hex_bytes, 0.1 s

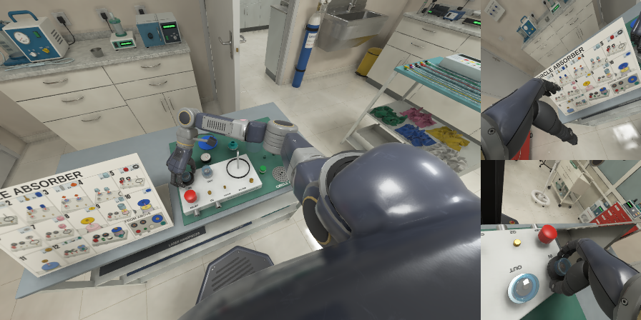R -210 558 322, 0 100 -2, -48 -2 -88, 56, tips 15 13 125, 24 83 125, 6 85 125, -10 40 66, -21 39 59. L -463 321 -12, 0 100 0, 50 0 -86, 96, tips 15 12 123, 21 -106 124, 4 -106 125, -13 -107 122, -28 -104 102. Base. Head -30 54. Camera 631, 0 81 59, 100 0 0

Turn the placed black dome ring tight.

7FA8038028008008006B58008008008008008008037F18048008008008008008007F97FB804800800800000800800800800800800800800800800800800800800800800800800800800
